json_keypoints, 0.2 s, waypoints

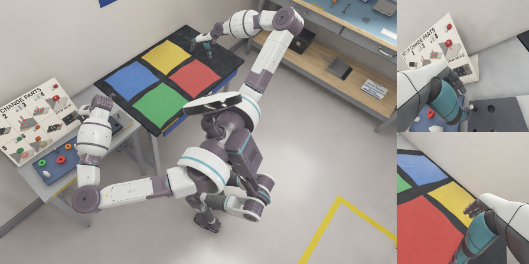R 544 -630 959, 0 0 -100, 100 0 0, 119, tips 21 -14 152, 30 130 154, 6 130 155. L 791 174 931, 1 6 -100, -98 -22 -2, 38, tips 21 -29 153, 30 -87 154, 5 -87 154. Base. Camera -53 646 2158, 21 -50 -84, -87 -48 7
{"right": {"points": [543.6, -630.5, 1079.0, 474.1, -630.4, 959.0, 613.1, -630.5, 959.0], "thumb": [21.3, -13.6, 151.9], "index": [30.0, 129.6, 153.6], "middle": [5.7, 130.3, 154.5]}, "left": {"points": [789.6, 166.8, 1050.4, 762.6, 167.6, 930.0, 819.3, 180.1, 931.3], "thumb": [21.4, -28.5, 152.8], "index": [29.6, -86.9, 154.4], "middle": [5.5, -87.0, 153.9]}, "base": [0.0, 0.0, 0.000]}

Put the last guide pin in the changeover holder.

{"right": {"points": [543.5, -630.3, 1078.9, 474.1, -630.3, 958.9, 613.1, -630.3, 958.9], "thumb": [21.2, -13.5, 151.9]}, "left": {"points": [801.3, 193.9, 1059.1, 774.0, 193.9, 938.7, 830.5, 206.6, 939.9], "thumb": [21.3, -28.7, 152.9], "index": [29.5, -86.9, 154.3], "middle": [5.9, -86.2, 154.6]}, "base": [-0.1, 0.0, 0.000]}
